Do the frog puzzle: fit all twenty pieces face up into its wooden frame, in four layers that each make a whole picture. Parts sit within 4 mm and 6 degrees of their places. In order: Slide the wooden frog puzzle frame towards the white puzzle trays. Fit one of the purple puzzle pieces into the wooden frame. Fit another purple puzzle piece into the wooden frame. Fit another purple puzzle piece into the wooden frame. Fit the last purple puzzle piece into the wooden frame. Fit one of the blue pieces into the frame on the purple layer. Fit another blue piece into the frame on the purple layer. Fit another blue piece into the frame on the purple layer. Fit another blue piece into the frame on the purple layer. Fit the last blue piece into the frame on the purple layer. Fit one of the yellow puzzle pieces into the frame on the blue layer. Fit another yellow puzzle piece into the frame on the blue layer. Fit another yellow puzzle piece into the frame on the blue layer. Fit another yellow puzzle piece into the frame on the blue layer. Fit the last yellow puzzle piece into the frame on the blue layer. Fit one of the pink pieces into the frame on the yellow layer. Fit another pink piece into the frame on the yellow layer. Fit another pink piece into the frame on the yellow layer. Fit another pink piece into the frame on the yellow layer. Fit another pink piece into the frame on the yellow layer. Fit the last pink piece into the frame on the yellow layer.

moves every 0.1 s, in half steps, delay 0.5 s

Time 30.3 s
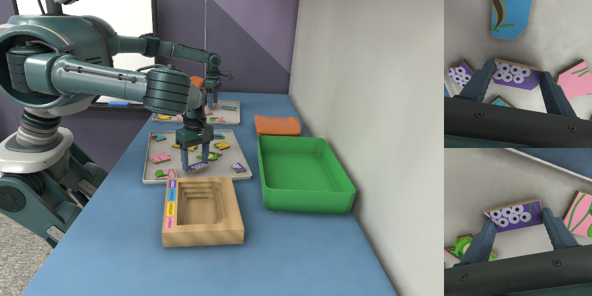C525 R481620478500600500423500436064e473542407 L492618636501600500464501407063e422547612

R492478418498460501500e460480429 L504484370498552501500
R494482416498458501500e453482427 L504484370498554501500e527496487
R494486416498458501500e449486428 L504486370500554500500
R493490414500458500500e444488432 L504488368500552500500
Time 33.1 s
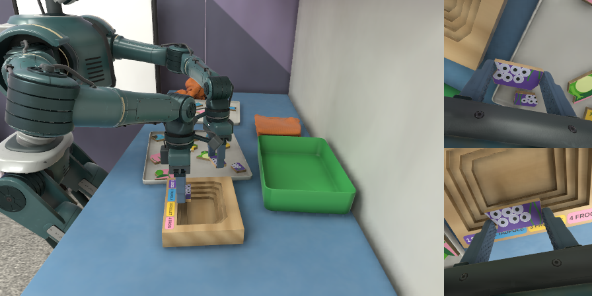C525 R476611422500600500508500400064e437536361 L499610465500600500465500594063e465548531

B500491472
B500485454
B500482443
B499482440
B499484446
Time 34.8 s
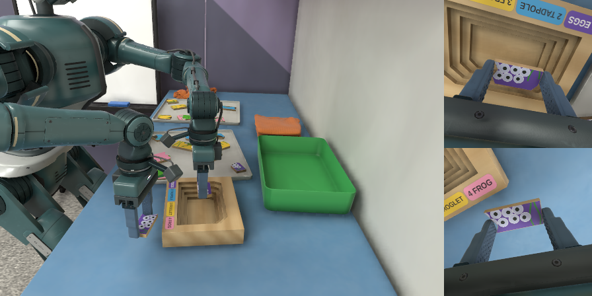C525 R459611391500600500484500401064e406536341 L491610427500600500488500599063e474548499

L500518500
L501508502
L503504503
hold
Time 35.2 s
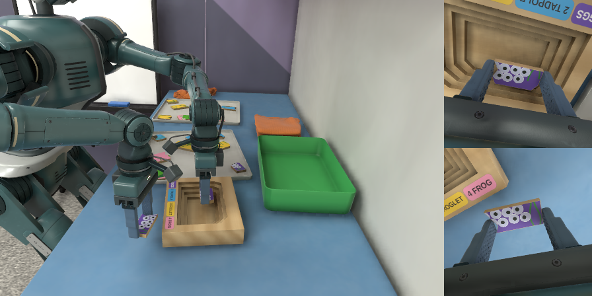C525 R459611391500600500484500401064e406536341 L493617428501600500489500599063e473553499

hold
L500502500
L500504500
hold
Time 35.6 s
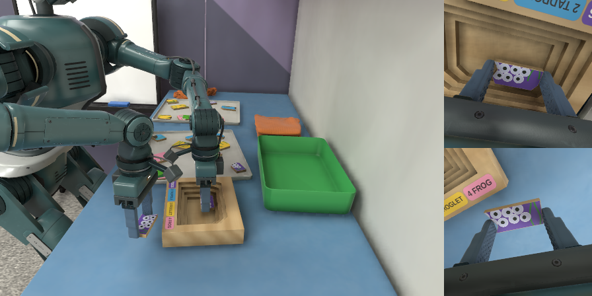C525 R459611391500600500484500401064e406536341 L493621428501600500489500599063e473554499

hold
L500500500500500500510
L500500500500500500505
hold
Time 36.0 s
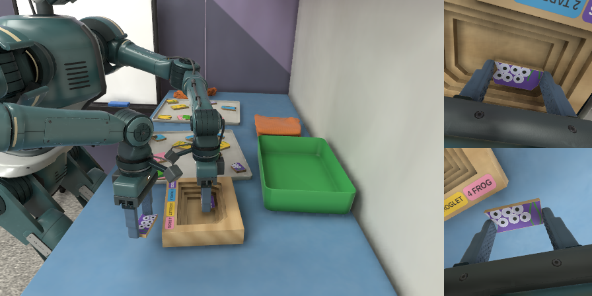C525 R459611391500600500484500401064e406536341 L494621428501600500489500599063e473554499

hold
R503496501 L501494502
R506492504500498500500 L500486500
R513488513501496502500 L505472509500498500500
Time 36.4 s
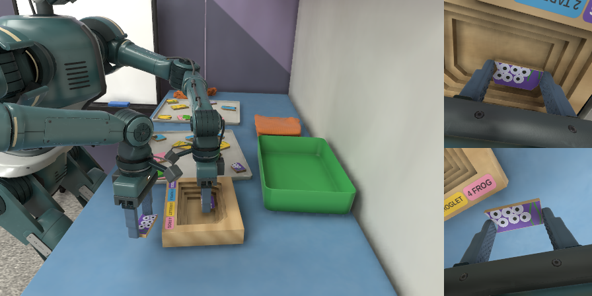C525 R459611391500600500484500401064e406536341 L494621428501600500490500599070e473554499

R522488522499494503500 L513460527500494500500
R531488532499492503500 L529458556500490500500
R541490541499488504500 L540466586500486500500e527476584
R548494550501486504500 L550476608500480500500e526478599
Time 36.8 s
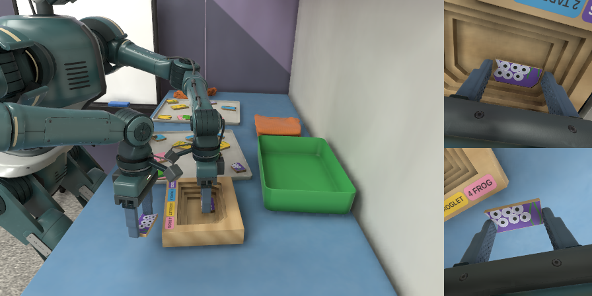C525 R459610391500600500485500401064e407535341 L494620428501600500489500599068e473554500

R554496556501484504500 L555486617500478500500e517486606
R556500556501484504500 L555496619500478500494e509494600
R553504552500486506500 L555504619501480502500e501498594
R544506545499488504500 L551512614501480502500e495502583
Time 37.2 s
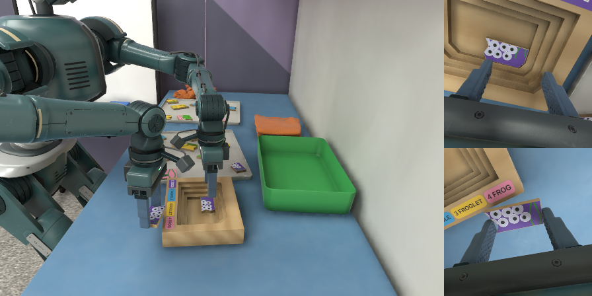C525 R465608397497600500491499400064e417534345 L499612439501600500483501599068e477549511

R535508537501490502500 L545518601502482499500
R525510526501492502500 L535522577502486499500
R516514516501494502500 L522524550500492500500
R509510508 L512520524500496500500
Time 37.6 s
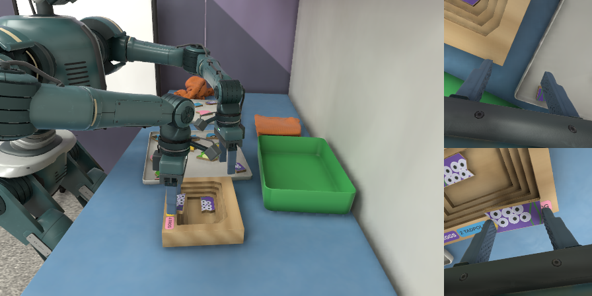C525 R477608409493600499502500400064e432533355 L510611464501600499467501595062e480547533

L504510507
L501502502
L500500500
R500500500
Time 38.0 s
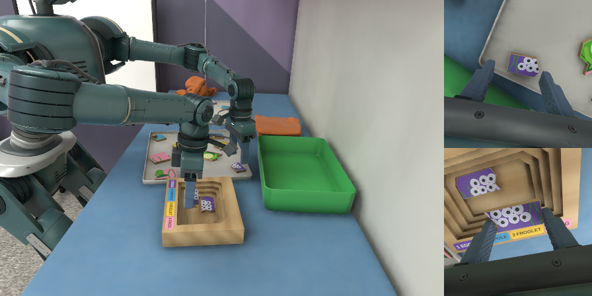C525 R482610415491600499508500400064e440534361 L518615481501600500458501591062e478549544

R502510499 L500510500
R503526497502498499500 L497526505
R501538497 L497534505501502502500
R499542498 L499530503
R500534500 L500520500
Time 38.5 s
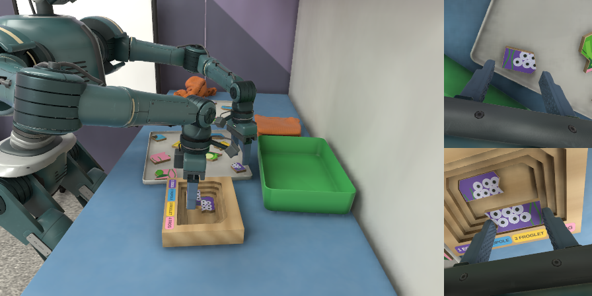C525 R483610415492600499509500400064e440535361 L518617482501600500457501590062e478550545

R500524500 L500510500
R502514499 L500502500500500500483
R501508497499500498500
R501502497501500496500 L500500500
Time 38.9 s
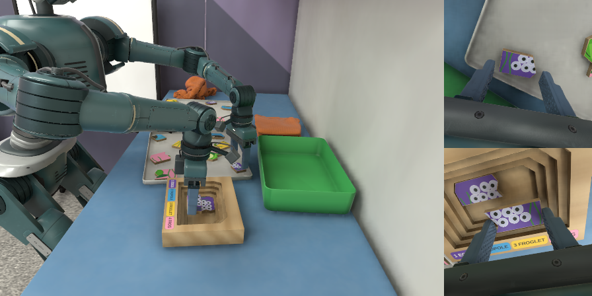C525 R483616415492600500510501400064e440538362 L518622483500600500458500591062e477553544

R501502497501500491500
R501502497501500489500
R500504500501500489500
L500500500500500500490
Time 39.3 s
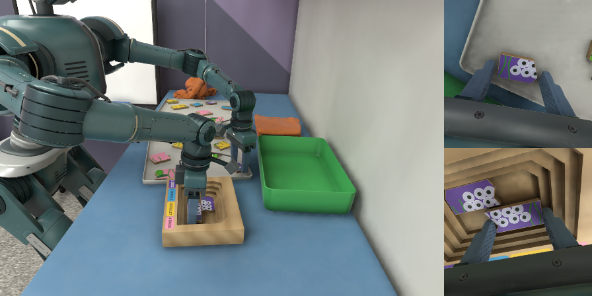C525 R483621415492600500509501400064e441540362 L518624483500600500458500591054e477553544

R497502499501500497500
hold
hold
hold
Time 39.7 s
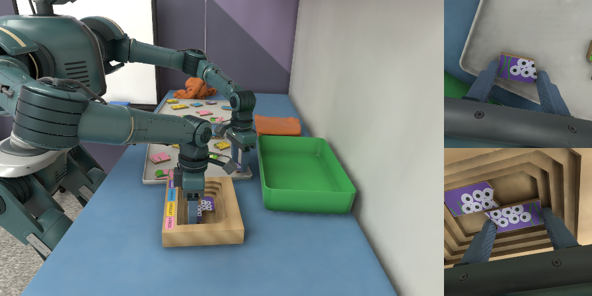C525 R484621414498600500510501400064e439540360 L518624483500600500458500591053e477553544

hold
hold
R500500500500500500510
R500500500500500500504
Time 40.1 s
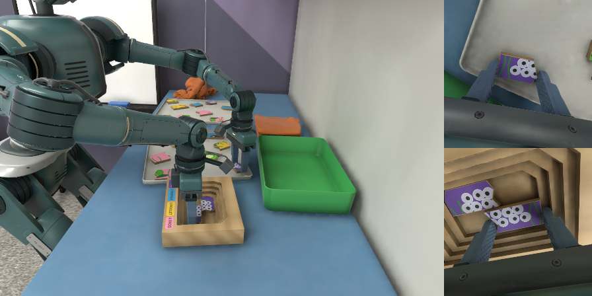C525 R483621414501600501510501400064e438540359 L518624483500600500458500591053e477553544

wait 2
R500494500 L500492500
R500484500 L499476498500498500500
R499474498500504500500 L491462486500480500500
R499472490500512500500 L479458467500452500500e506478487
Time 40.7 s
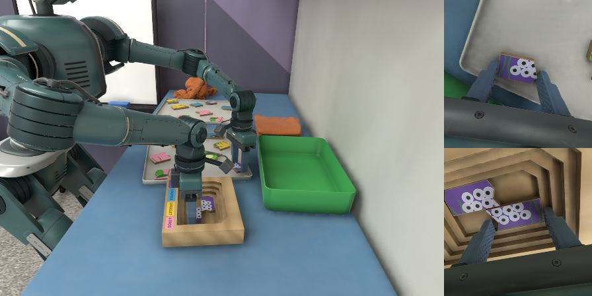C525 R483621414501600501510501400068e438540359 L518624483500600500458500591053e477553544

R498474480500522500500e486480488 L469462449501426502500e507484475
R495474470500532500500 L461466439499412504500e508488466
R491478461500542500500 L458472436499406504500
R491482452500552500500 L458478434499402504500
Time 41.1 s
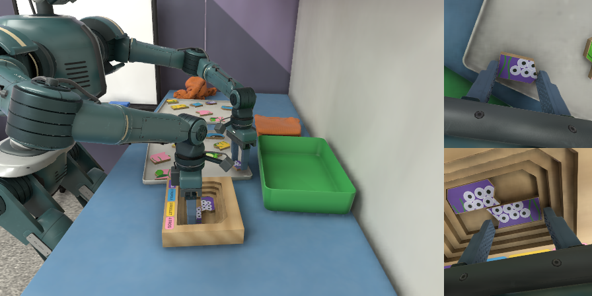C525 R483619414500600501509501400068e438539359 L517619482500600500453500588053e477552544

R492484448500556500491 L459480433499402504500
R492486448501556502500 L459484433499402504500
R490490449501556502500 L458486434502402506500e501496451
R489494447500558500500 L458488434500400506500
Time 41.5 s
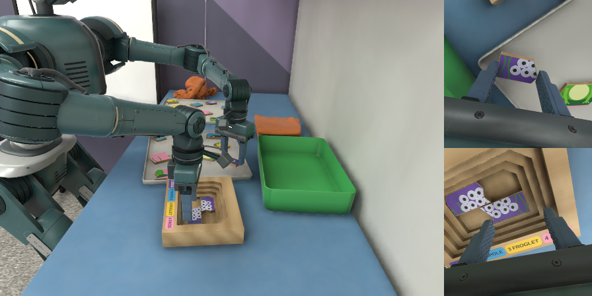C525 R482613408501600501486501401068e433536355 L510612470499600499411499546053e479549538

R489496447498556501500 L459488433500402506500
R491496446499556503500 L459492433502402508500
R492498450501554502500e467494483 L459496433502402508500
R492500454500548500500 L458498434502402508500
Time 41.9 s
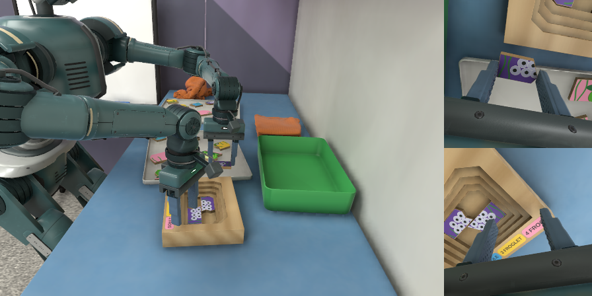C525 R480610397500600501447501415059e425535349 L501608456497600498403496477053e480549528

R492504463500540500500 L461502437502406508500
R494506468500534500500 L464510442502414508500e488508451
R496508476500526500500 L473518454502432506500
R498508486498516501500 L482524470501456504500
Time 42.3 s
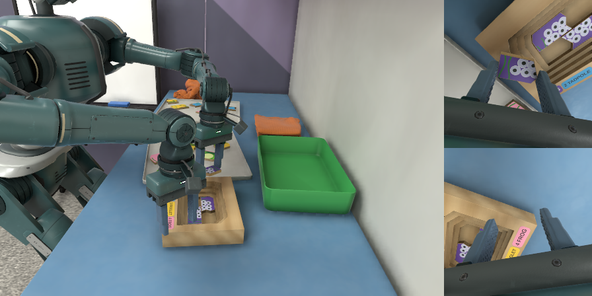C525 R478610386500600501418500443059e418535346 L492607442494600496442493419053e478550517

R499508492498508501500 L491522484501476502500
L498512494500490500500
hold
hold
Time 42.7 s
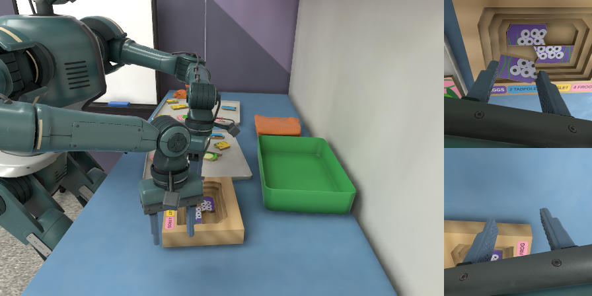C525 R477611379500600501406500466059e414536344 L485609430493600494499494400053e476552507

hold
L501514504
L504528507
L504534505
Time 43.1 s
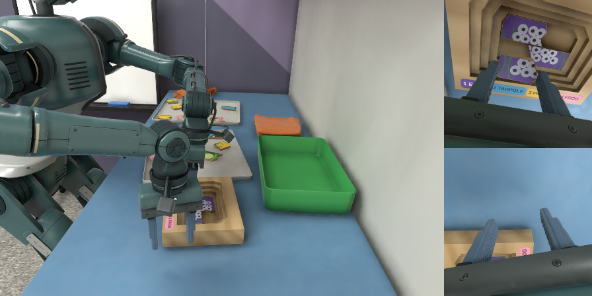C525 R477612378500600500405500470059e414536344 L484611427493600493510494401053e475554505

L501532502
L498526501
L500518500
L502508499502500499500
L503504501503500497500
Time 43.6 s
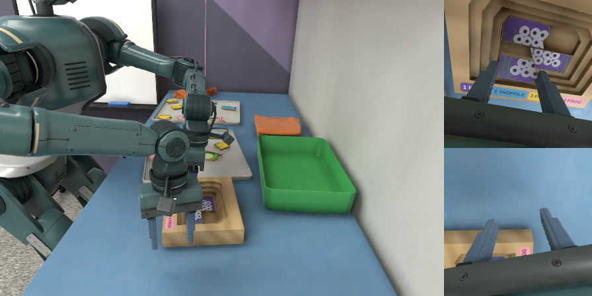C525 R477612378500600500405500470059e414536344 L484615428493600493510494401053e475556506

L501504502506500494500
L501506502507498489500
L500506500507498489500
L500506500506500492500
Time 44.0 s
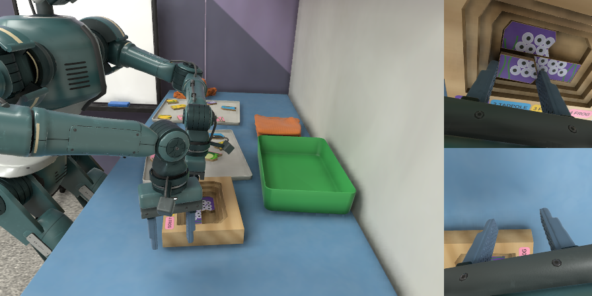C525 R477612378500600500405500470059e414536344 L484620428493600493510494401053e474558505

L500504500505500496500
hold
hold
hold
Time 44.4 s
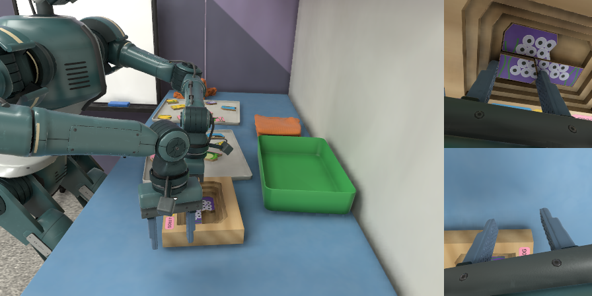C525 R477612378500600500405500470059e414536344 L485621429499600498510498401053e473558503

L500498500500500500510
L500498500500500500504
hold
hold
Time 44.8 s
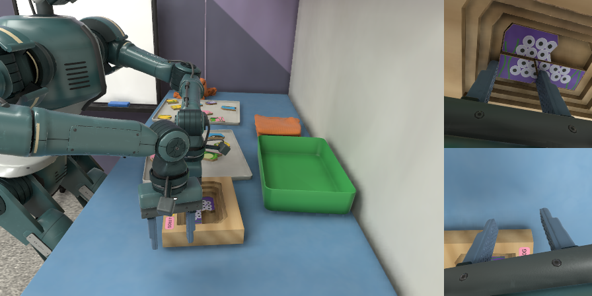C525 R477612378500600500405500470059e414536344 L485622429501600501510500401053e473557502

R499496504 L500494500
R500490506 L499486498
R499484517 L502472508500498500500
R500482532 L506460525500494500500e516474529
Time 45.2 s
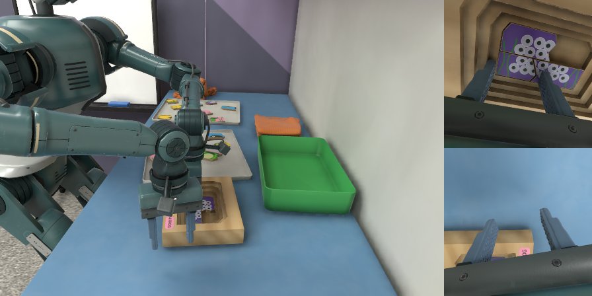C525 R477612378500600500405500470059e414536344 L485622429501600500510500401057e473557502

R501482550 L513452555500486500500
R503484566e532486515 L521452584500476500500
R502486579e543484522 L526458605500470500500
R502490585 L527466617500468500500
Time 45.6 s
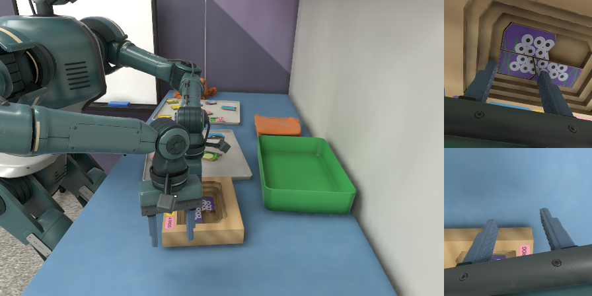C525 R477610380500600500405500470059e414536344 L485618429501600500511500401057e474556503

R503494587 L529470621500468500505
R502496590 L529474623500466500500e496482617
R502496592 L529478623502466499500e488480611
R502498592 L529482623503466501500e478486608
